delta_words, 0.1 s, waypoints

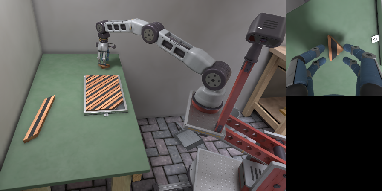R -213 714 1351, 0 100 0, -14 0 -99, 44, tips 19 -30 146, 18 30 147, -18 30 147, -18 -30 147. Base. Camera 767, 6 59 80, 99 -11 0

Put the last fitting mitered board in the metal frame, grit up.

R down 1 tipaway 0 close 1t500500500i500500500m500500499r500500500 B500500500
